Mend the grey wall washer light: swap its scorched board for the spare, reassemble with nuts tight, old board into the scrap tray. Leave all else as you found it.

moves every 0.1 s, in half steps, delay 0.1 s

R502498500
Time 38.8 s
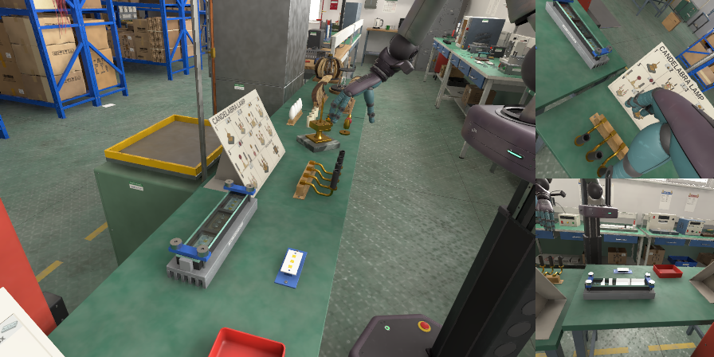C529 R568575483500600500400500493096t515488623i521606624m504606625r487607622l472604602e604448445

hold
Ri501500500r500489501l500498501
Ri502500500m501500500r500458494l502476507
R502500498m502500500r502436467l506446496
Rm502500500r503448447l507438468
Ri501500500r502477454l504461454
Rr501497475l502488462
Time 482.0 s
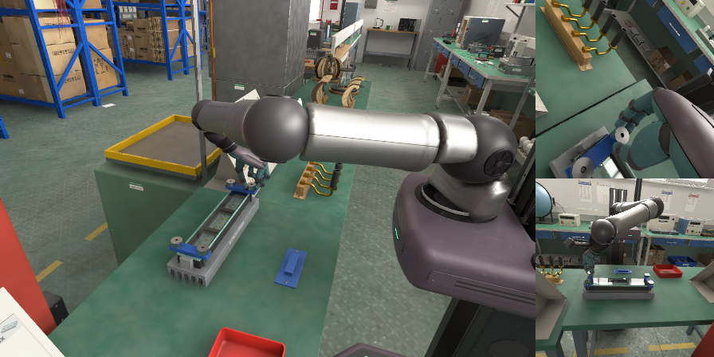C529 R493613446499600501600501505017t514530624i524562625m506562625r490543556l478542551e505539362

R504500503496638500500e507466640
R504498503497638502500e519436638
R504498503496638502500e533416626
R503498501498640501500e536424601
R503498501498640501500
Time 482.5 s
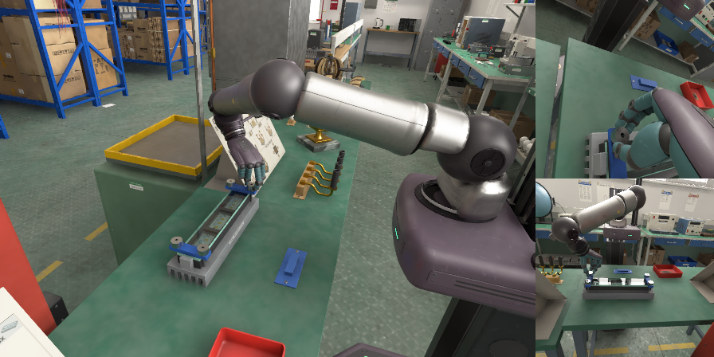C529 R493613446500600501558501418017t513530624i524561625m506562625r490543556l478542551e507531389

R503498501498640501500t505517495m500491496
R503498501498640501500
R503498501498640501500
R503498501498640501500
R503498501501638502500
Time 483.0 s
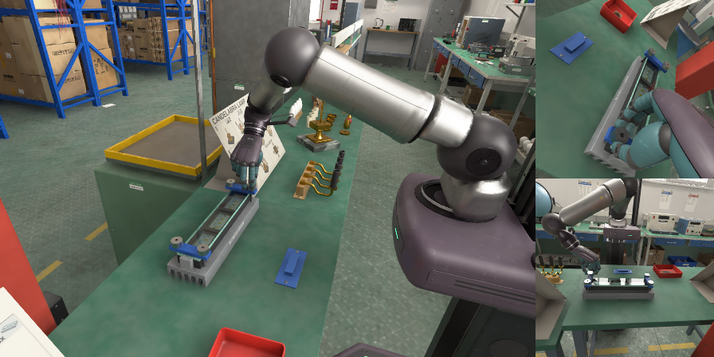C529 R493613446501600500461500408017t515530624i524562625m506562625r490543556l478542551e512519398

R503498501501638502500
R503498501501640502500e512450431
R503498501500640500500
R504498500500640500500
R504498500500638500500t501518494m500493497
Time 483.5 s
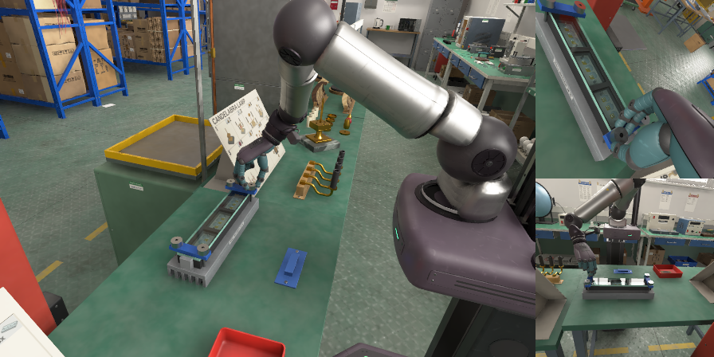C529 R493613446501600500401501485017t516530625i524562625m506561625r490543556l478542551e515508387

R504498500501638502500e519470389
R503498498503636501500
R503498498503606501500
R503498498503564501500
R503498501
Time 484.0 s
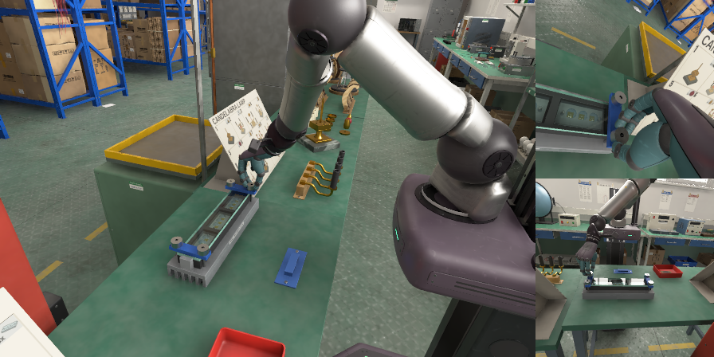C529 R493613446500600500428500570017t514530624i524562625m506562625r490543556l478542551e519501367

Re500502491
hold
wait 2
Rt502511497i499493498m500495498
R503498501500498500500t500503500i500498500m500499500
Rt500498500i500502500m500502500
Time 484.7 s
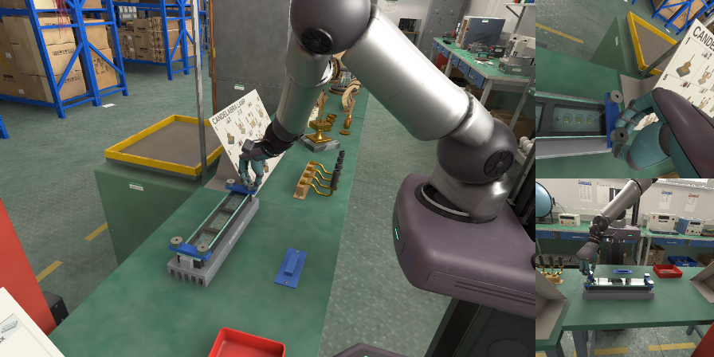C529 R493613446500600500433500574017t515530624i524562625m506562625r490543556l478542551e520501364

R503496501500492500500t500497500i500504500m500504500
R503496501500458500500t500494499i499508499m500507499r500500501l500500501
R503496501500420500500t500491500i499511500m500510500r500500503l501498503
R502498503500392500500t500494500i500508500r500499503l500499503e476526577
R503498501498382501500i500504500m500504500r500498507l501498505
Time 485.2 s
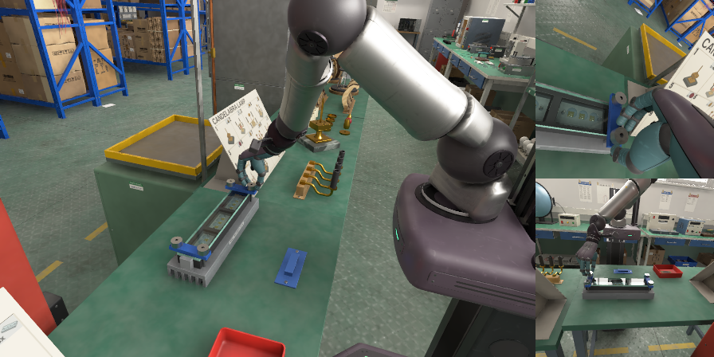C529 R493612446500600501419500559031t515523624i523570625m507569625r490542557l478541552e519502367

R504500500498380501500l500499503
R505498502498382501500i500499500r500500504e486534595
R505500502498382501500r500500502l500500502
R505500502497382499500r500500502
R504500500497380499500
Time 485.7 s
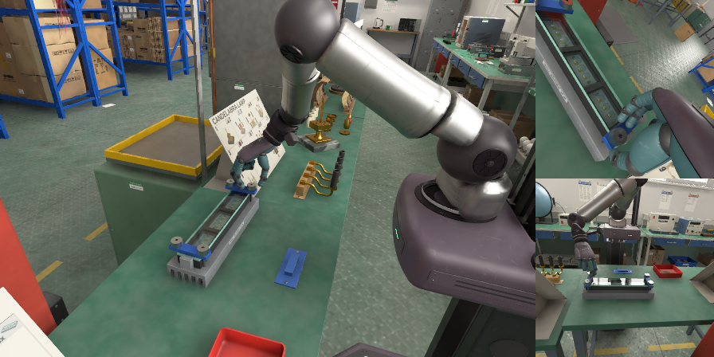C529 R493612446500600501403500477038t514520624i523573625m507573625r490541564l478539557e515508386

R504498500497378499500l501500502
R504498500498374501500
R504498500498372501500e483558532
R504500500499370498500
R503500501499368498500
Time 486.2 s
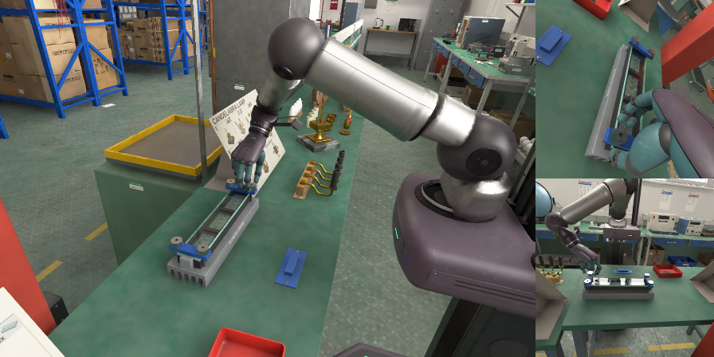C529 R493612446500600501450500413038t514520624i524573625m507573625r490541566l479539559e513517397

R503500501499368498500
R503498501499370498500
R500498500500370500500
R500498500500370500500
R499500498500368500500
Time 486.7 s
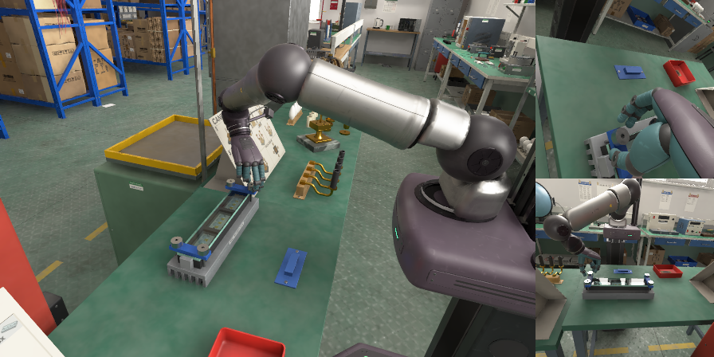C529 R494612446500600500552500415038t514520624i524573625m507573625r490541566l479539560e509526394

R501500497502368499500
R502500499502368499500e493500388
R502498499502368499500e495520363
R502498499501368497500e501538349
R502498499502368499500e512538345
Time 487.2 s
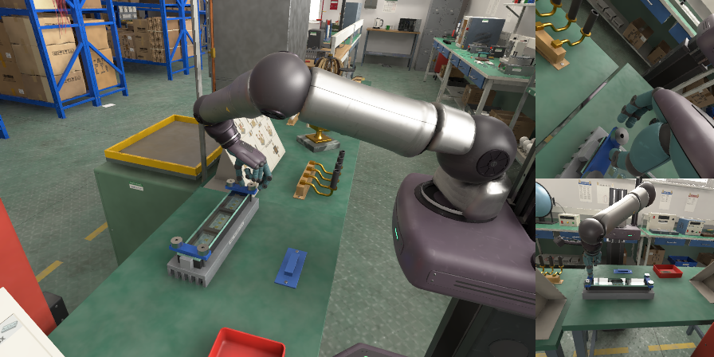C529 R493613446499600499600501495038t514520624i524573625m507573625r490541566l479539560e507528374

R502496499502368499500e524518361
R503496501503368501500
R503498501503368501500e540456411
R503500501504368503500e542428447
R504500503504372503500
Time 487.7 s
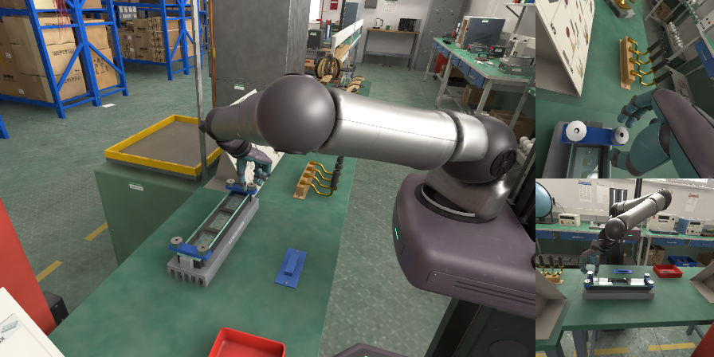C529 R493612446500600498560501580038t514520624i524573625m507573625r490541566l479539560e511528347

R505500502504378503500
R505496502504412503500
R504496500504452503500
R502496499
R502498499501494502500
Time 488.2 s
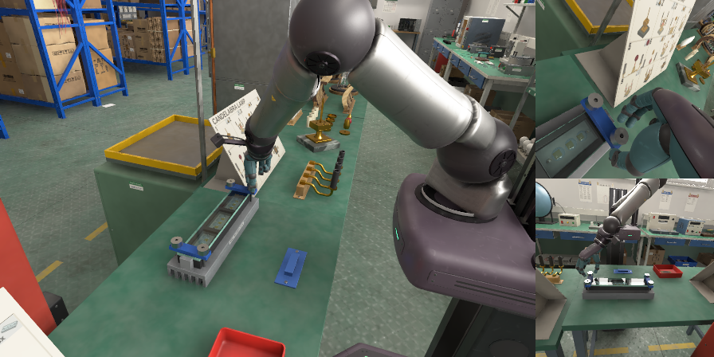C529 R493613446501600500488500599038t514520624i524573625m507573625r490541566l479539560e520504355

hold
hold
hold
R503498501500502500500t501505500i500495500m500496500
hold
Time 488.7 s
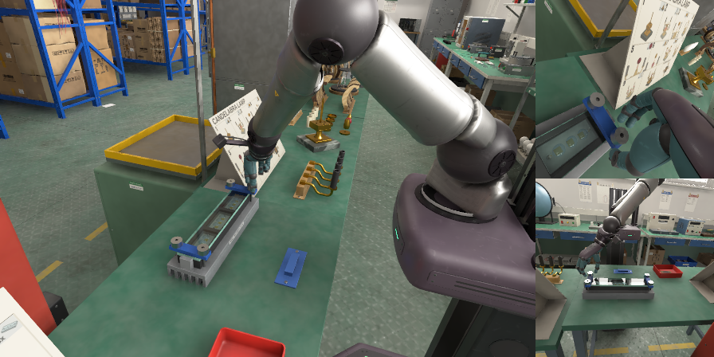C529 R493613446500600500485500599038t514520624i524573625m507573625r490541566l479539560e521502356

R503498501500502500500t500505500i500495500m500496500
Rt500504500i500495500m500496500
R504500503500502500500t500504500i500495500m500496500
R503500501t500504500i500495500m500496500
R503500501500502500500t500504500i500494500m500496500
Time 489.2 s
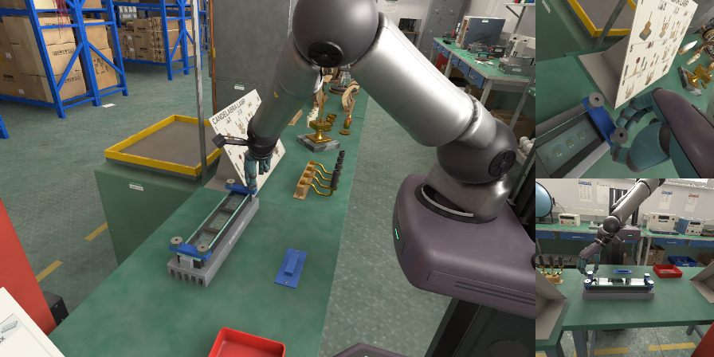C529 R493613446500600500486500599025t515526624i524566626m506568625r490541566l479539560e520503355

R503500501498508501500t500499500i500499500m500496500
R503500501498540501500m500496501
R503500501498578501500m500495500
R500498500500608500500t500507499i500495499m500499499
R499496498502626499500t501513497i499492498m500497498r500500498l500500498
